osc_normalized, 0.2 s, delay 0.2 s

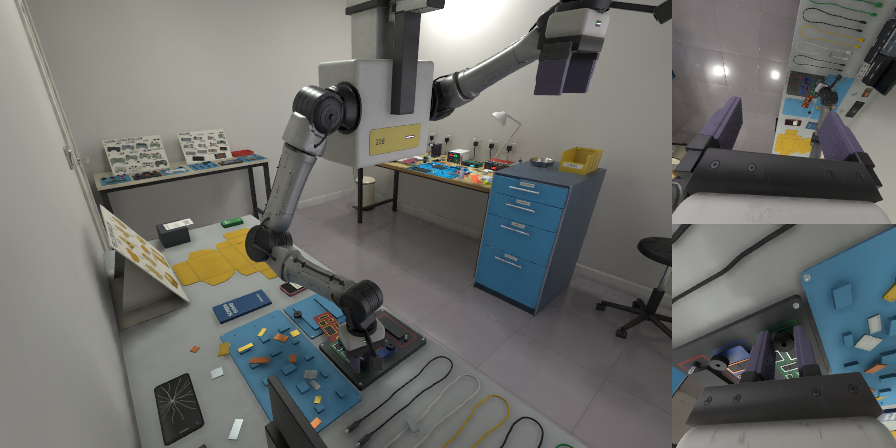R 325 -329 842, 2 0 -100, -22 -97 0, 26. L 508 -52 1435, 0 0 -100, 0 -100 0, 94. Base. Camera 752 -704 1449, -74 54 -40, 59 80 -2

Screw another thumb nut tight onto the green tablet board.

[-0.069, 0.001, -0.001, 0.000, 0.000, 0.000, 0.20, 0.000, 0.000, 0.000, 0.000, 0.000, 0.000, -1.00, 0.000, 0.000, 0.000]
